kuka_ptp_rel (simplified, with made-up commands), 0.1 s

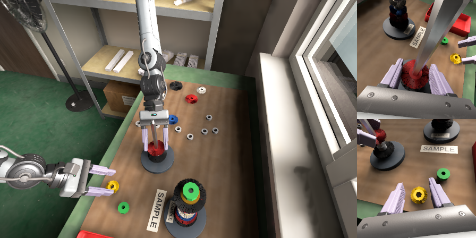R joints 3 38 -91 76 40 -7 -136, 250 -159 59, 66 38 -65, 50 -86 0, 53. L joints 14 28 -75 75 -3 -3 -156, 339 -4 97, 35 -68 -64, -89 -46 0, 57. Torso joints 725. Base. Camera 516 -263 615, -23 60 -77, 92 38 2

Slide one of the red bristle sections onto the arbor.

L: PTP_REL {A1 0.02, A2 -0.47, A3 -0.10, A4 -1.08, A5 0.12, A6 0.61, A7 -0.09}
L: GRIP(72.6)
